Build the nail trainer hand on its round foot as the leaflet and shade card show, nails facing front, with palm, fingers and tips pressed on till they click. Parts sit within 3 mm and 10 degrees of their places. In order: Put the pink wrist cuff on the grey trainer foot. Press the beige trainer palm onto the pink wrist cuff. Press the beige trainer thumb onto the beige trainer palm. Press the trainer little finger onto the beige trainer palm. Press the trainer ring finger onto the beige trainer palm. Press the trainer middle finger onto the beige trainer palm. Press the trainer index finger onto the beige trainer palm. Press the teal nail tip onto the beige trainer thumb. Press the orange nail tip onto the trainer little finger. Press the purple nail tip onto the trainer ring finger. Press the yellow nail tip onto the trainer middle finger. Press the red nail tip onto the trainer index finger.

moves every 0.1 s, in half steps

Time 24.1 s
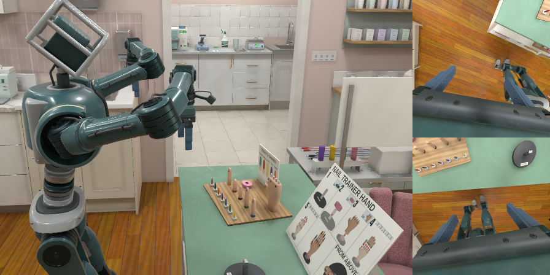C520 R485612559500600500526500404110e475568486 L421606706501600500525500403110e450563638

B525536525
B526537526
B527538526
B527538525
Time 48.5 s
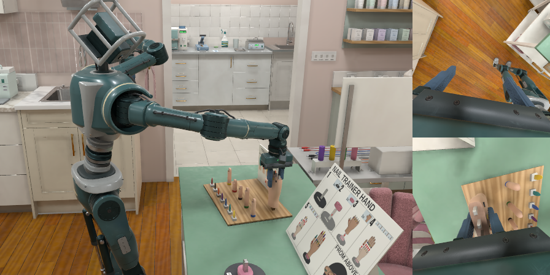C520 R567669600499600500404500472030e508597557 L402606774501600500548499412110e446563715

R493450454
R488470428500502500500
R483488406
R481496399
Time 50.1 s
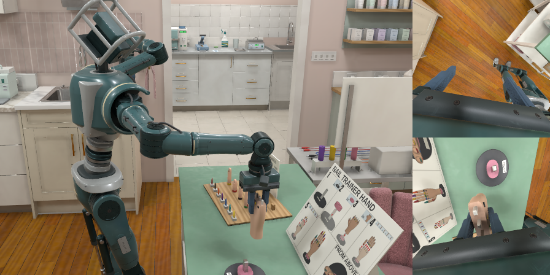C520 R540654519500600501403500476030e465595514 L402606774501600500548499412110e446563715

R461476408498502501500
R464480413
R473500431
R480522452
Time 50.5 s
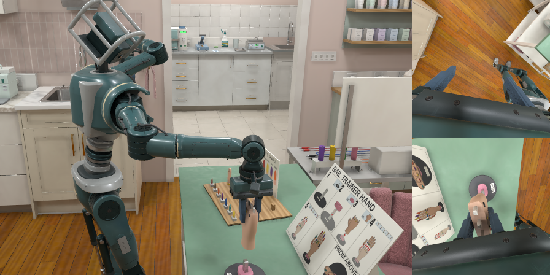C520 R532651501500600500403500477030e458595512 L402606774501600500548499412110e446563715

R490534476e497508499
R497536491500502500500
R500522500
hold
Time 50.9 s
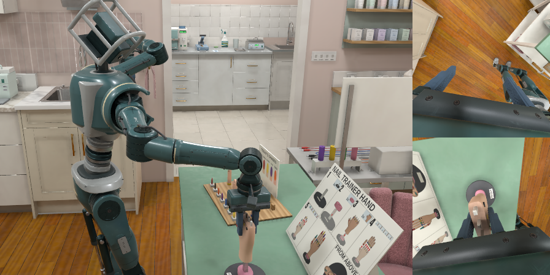C520 R531658497500600500403500478030e457596512 L402606774501600500548499412110e446563715

hold
R500498500
hold
R502504499500498500500
R503508501
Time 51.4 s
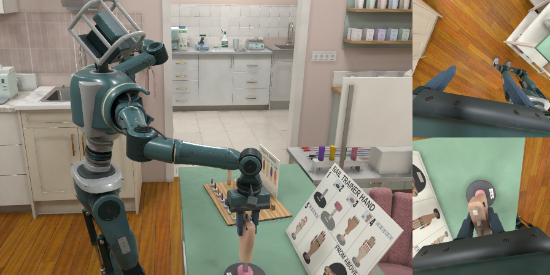C520 R531658497500600500403500477030e457596512 L402606774501600500548499412110e446563715

R501508502
R501508502
R500510500500498500500
R500510500
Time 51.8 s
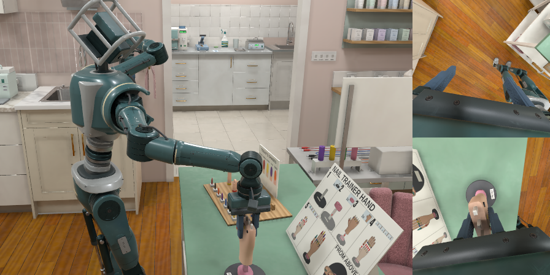C520 R531660498500600500403500477030e458596512 L402606774501600500548499412110e446563715

R500510500
R500510500
R500510500
R500510500
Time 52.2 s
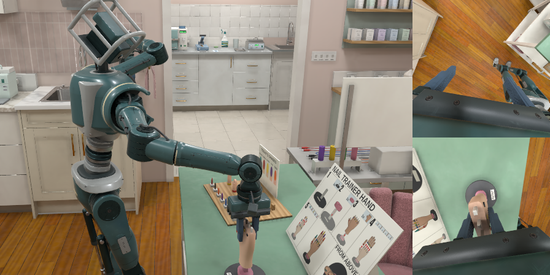C520 R531663498500600500403500476030e458596512 L402606774501600500548499412110e446563715

R500510500
R500510500
R500510500
R500510500
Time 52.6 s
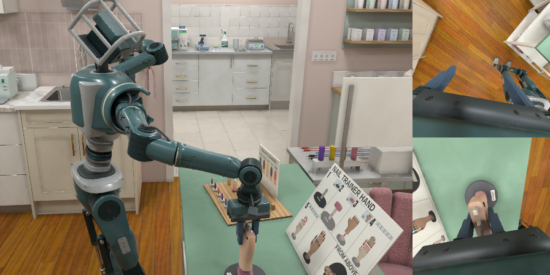C520 R531665498500600500403500476030e459596512 L402606774501600500548499412110e446563715

R500510500
R500510500
R500510500
R500510500
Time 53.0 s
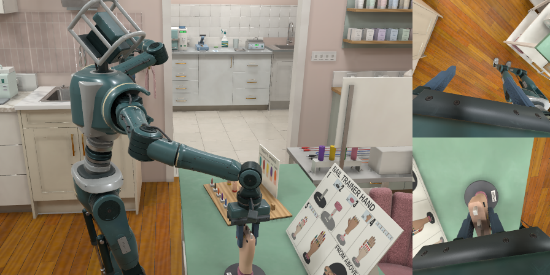C520 R531668498500600500403500476030e459596512 L402606774501600500548499412110e446563715

R500510500
R500510500
R500510500
R500514500
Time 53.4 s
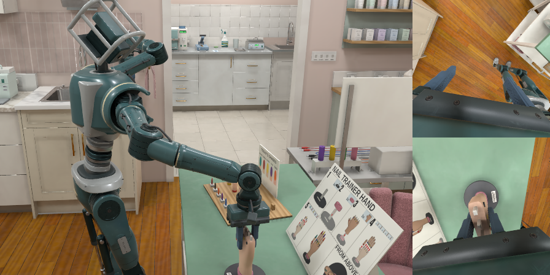C520 R531669498500600500403500476030e460596513 L402606774501600500548499412110e446563715

R500520500
R500524500
R499524498500500500500
hold
hold
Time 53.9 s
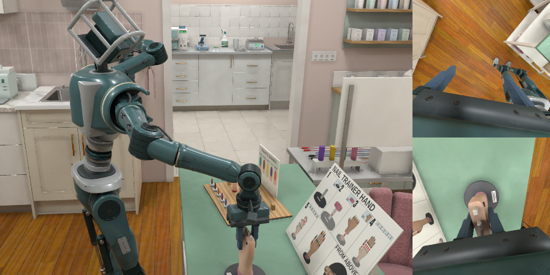C520 R531669498500600500403500476030e460596513 L402607774501600500548499412110e446563715

R499512498
R499504498500500500516
R500502500
hold
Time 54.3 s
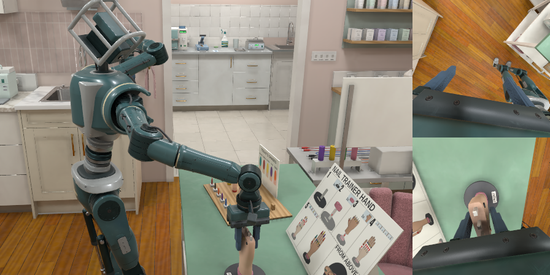C520 R531670498500600500403500476043e460596512 L402606774501600500548500412110e446563715

hold
hold
hold
R500484500e497506499
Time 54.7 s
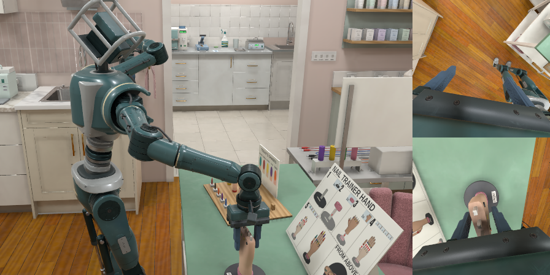C520 R531669498500600500403500476046e460596512 L402606774501600500548499412110e446563715

R500462500e491506497
R500440500e492502496
R498428501
R499424504
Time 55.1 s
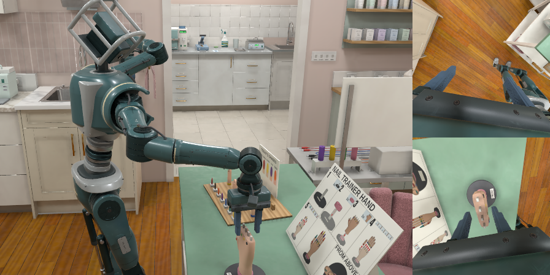C520 R531657498501600500403500476046e457596512 L402606774501600500548499412110e446563715

R499434511501500502494
R500458532
R501484554
R500508576
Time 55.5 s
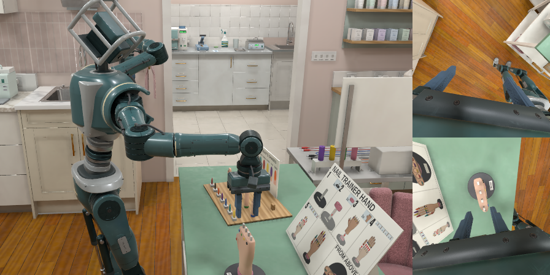C520 R531648507500600500403500476040e456595511 L402606774501600500548499412110e446563715

R501526590e498508501
R502532599
R503528602
R501526603
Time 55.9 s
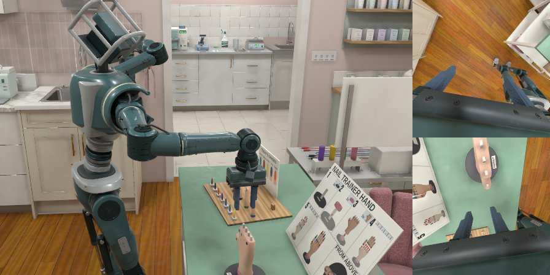C520 R531654529500600499403500476040e458596512 L402606774501600500548499412110e446563715

R501524603502498499500
R501520603
R499518604
R500516606
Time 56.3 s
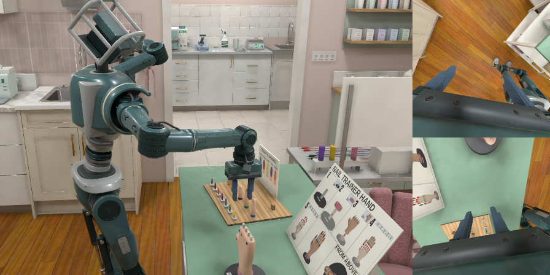C520 R531659552500600500403500475040e465594514 L402606774501600500548499412110e446563715

R501516603500498500500
R501514603
R502514605
R502514605
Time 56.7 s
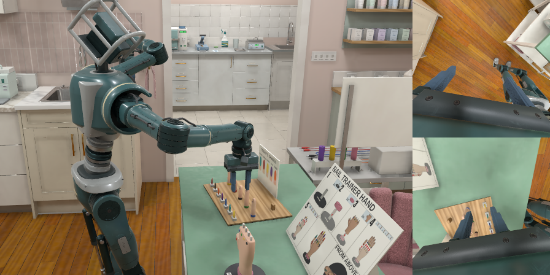C520 R532662575500600500403500474040e478594521 L402606774501600500548499412110e446563715

R501516603502498499500
R501514603e565494554 Le500500500
R500514606
R502514605
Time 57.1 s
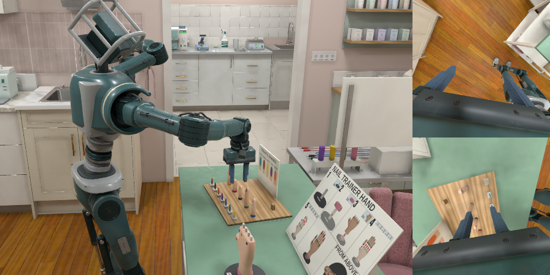C520 R532665598500600500404500473040e493593533 L402606774501600500548499412110e446563715

R500516606
R500514606502498499500
R500510606
R501508603e544500587
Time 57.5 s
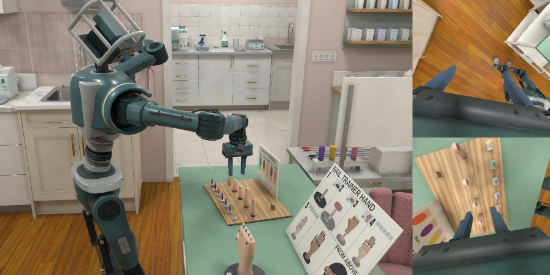C520 R532668621500600500404500473040e505595551 L402606774501600500548499412110e446563715

R500510599
R500526580
R500542555
R501544527
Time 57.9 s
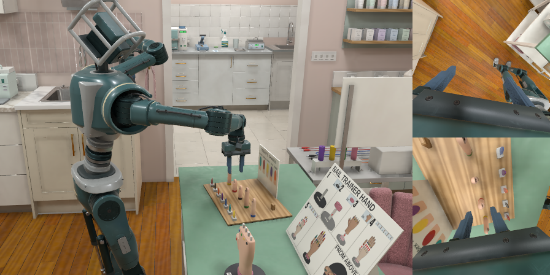C520 R532675637500600500404500473040e511597567 L402606774501600500548499412110e446563715

R501540508
R500524500
R501506497500498500500
hold
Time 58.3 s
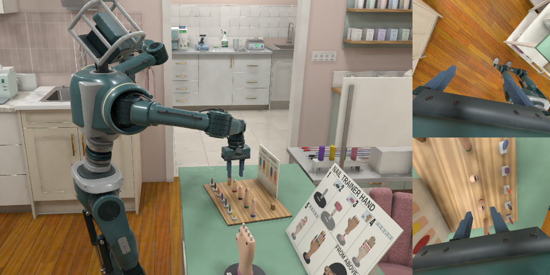C520 R532679637500600500404500472040e512599569 L402606774501600500548499412110e446563715

hold
R500512500
R500526500501500502500
R499540498
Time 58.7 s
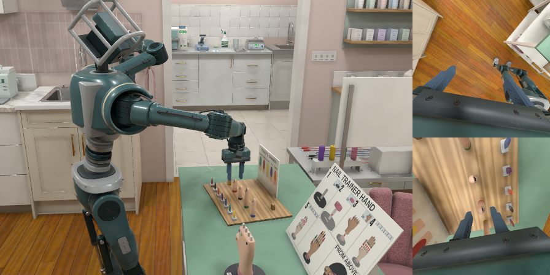C520 R532683637499600501404499472040e512601569 L402606774501600500548499412110e446563715

R500546500
R500542500
R500530500
R500516500
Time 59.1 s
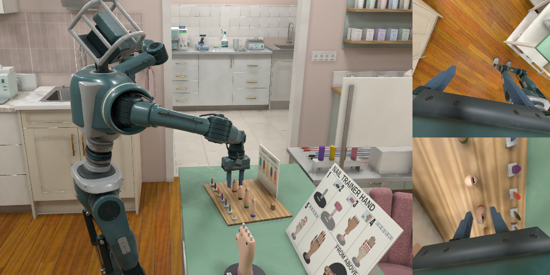C520 R532691637499600501404499472040e511605571 L402606774501600500548499412110e446563715

hold
hold
R500500500500500500460
hold
hold
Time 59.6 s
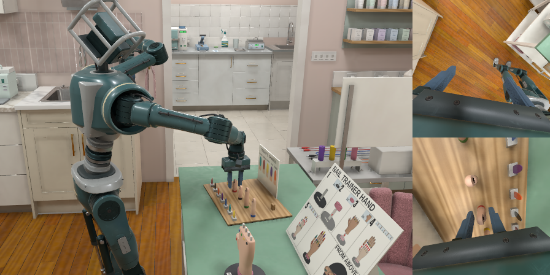C520 R532691637499600501404499472029e511605571 L402606774501600500548499412110e446563715

hold
hold
hold
hold
hold
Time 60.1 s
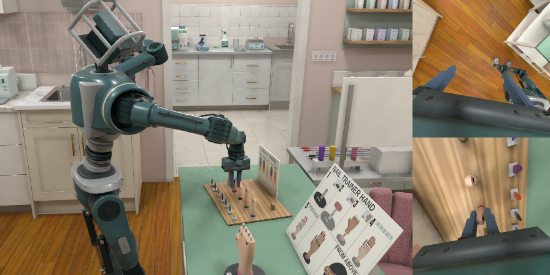C520 R532691637499600501404499472018e511605571 L402606774501600500548499412110e446563715

R500482500
R499462496
R495446485
R487440467e494464456
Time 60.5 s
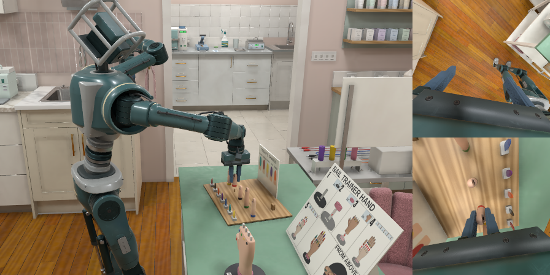C520 R531682634499600501404500472018e511602568 L402606774501600500548499412110e446563715

R476450436
R470466411
R472474398500502500500
R476474396
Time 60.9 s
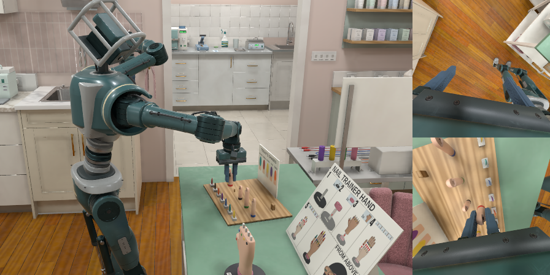C520 R525674615500600501404500473018e504596549 L402606774501600500548499412110e446563715

R483472394
R492470395
R500470394498502501500e432488424
R504470393
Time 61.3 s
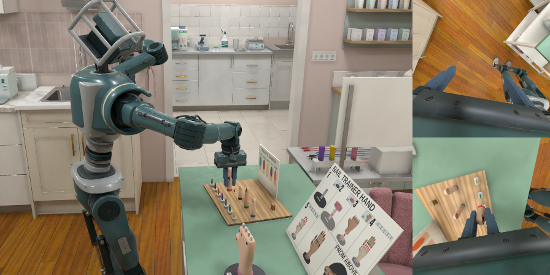C520 R524667592500600501404500474018e490594530 L402606774501600500548499412110e446563715

R509472394
R511474395
R514472396500502500500
R515472394
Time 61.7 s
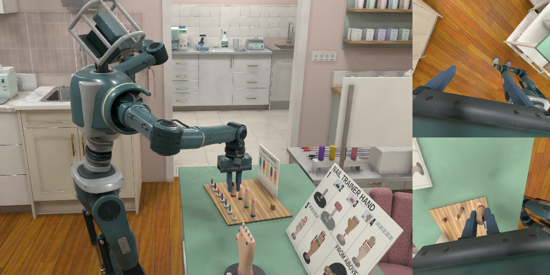C520 R526661569500600501403500474018e473594518 L402606774501600500548499412110e446563715

R516470396
R514468396498502501500
R512466397e454510484
R508464398e461510486
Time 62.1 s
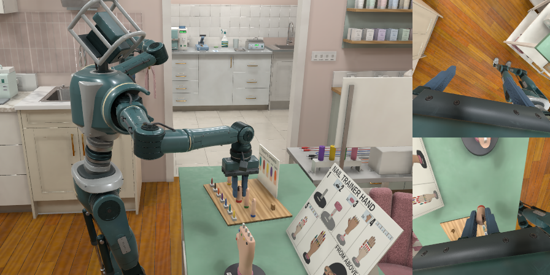C520 R529654545500600501403500475018e462595513 L402606774501600500548499412110e446563715

R504460399500502500500e465508489
R500458401e470508491
R495456405
R492460408
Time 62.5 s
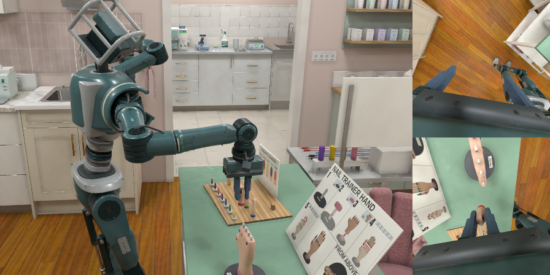C520 R528644524500600502403501476018e455597511 L402606774501600500548499412110e446563715

R491478423
R494504443
R497534467
R500556487500502500500
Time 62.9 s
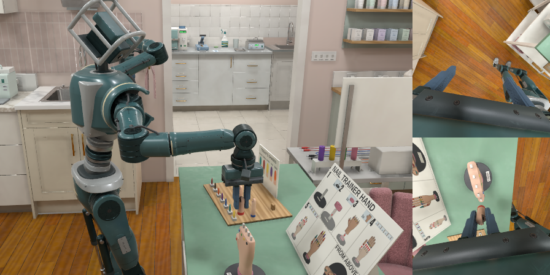C520 R527646513500600501403500476018e452596511 L402606774501600500548499412110e446563715

R499556498e500506500
R500544500e500506500
R500524500e500504500
hold
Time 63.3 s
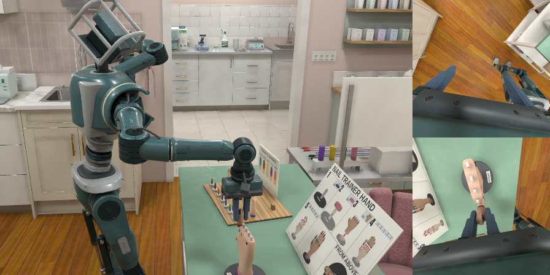C520 R527655513500600501403500477018e452597511 L402606774501600500548499412110e446563715

hold
hold
R500502500
R502508499
R502510499
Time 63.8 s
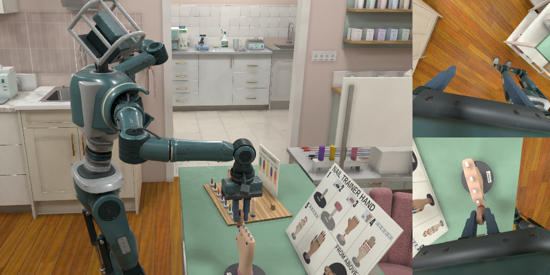C520 R527657513500600501403500477018e452597511 L402606774501600500548499412110e446563715

R502510499
R500512500
R500512500
R500510500
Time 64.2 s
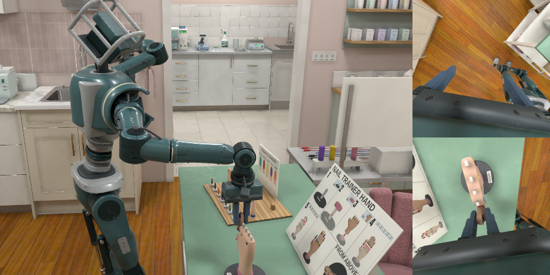C520 R527659513500600501403500477018e453597511 L402606774501600500548499412110e446563715

R501510497
R501512497
R499512498
R500514500
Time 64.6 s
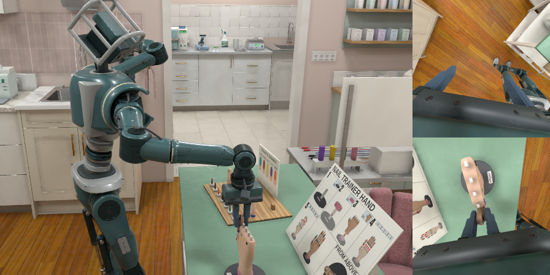C520 R528660512501600502403501477018e453597511 L402606774501600500548499412110e446563715

R500518500
R500524500
R500528500
R503504497
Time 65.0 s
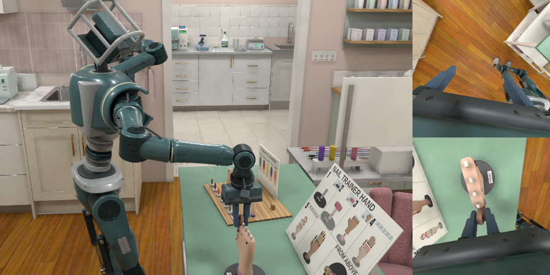C520 R527660513500600501403501477018e453597511 L401607774501600500548499412110e446563715

hold
hold
R502500499
hold
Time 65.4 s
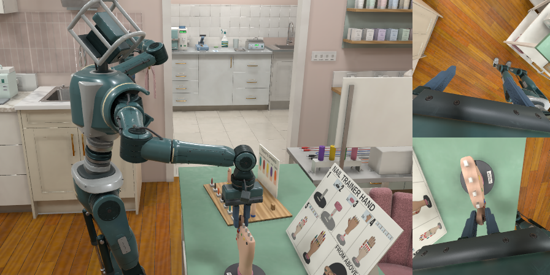C520 R527661513500600502403500477018e453597511 L402606774501600500548499412110e446563715

hold
R501500497
hold
R501502496
R503506495
R501508496
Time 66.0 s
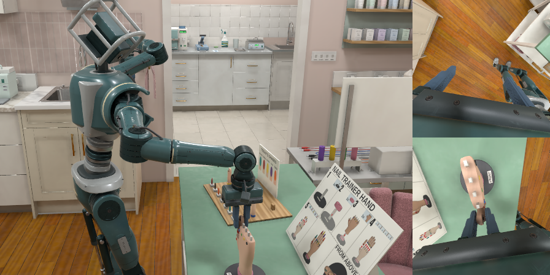C520 R527661513500600502403500476018e453597511 L402606774501600500548499412110e446563715

R502506499
R501506502
R501506502
R500506500
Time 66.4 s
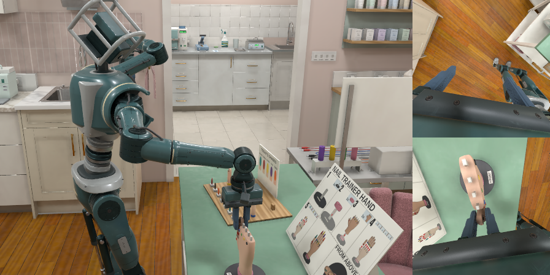C520 R527663513500600501403500477018e453597511 L402606774501600500548499412110e446563715

R500508500
R500510500
R501512497
R501516497
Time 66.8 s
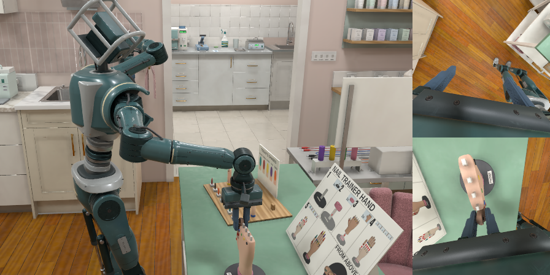C520 R527663513500600501403501477018e453597511 L402606774501600500548499412110e446563715

hold
hold
hold
R501508497
R501504497500500500513
